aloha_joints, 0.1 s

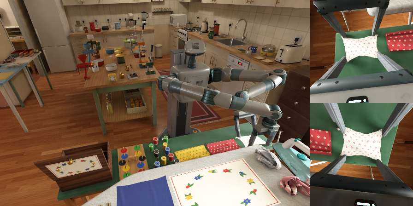R joints 100 -18 -109 39 -66 84 -121, 688 178 813, 0 0 -100, 9 100 0, 120. L joints 104 43 -107 132 62 -78 93, 580 180 817, 50 -1 -87, -1 -100 0, 122. Torso joints 525. Base. Camera 1226 -654 1633, -81 23 -54, 29 96 -3
[1.813, 0.745, -1.865, 2.296, 1.081, -1.357, 1.627, 0.95, 1.743, -0.314, -1.911, 0.679, -1.159, 1.459, -2.109, 0.94, 0.525, 0.000, 0.000, 0.000]

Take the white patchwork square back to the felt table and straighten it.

[1.808, 0.750, -1.866, 2.295, 1.120, -1.349, 1.615, 0.97, 1.735, -0.310, -1.914, 0.684, -1.166, 1.444, -2.117, 0.95, 0.524, 0.000, 0.000, 0.000]
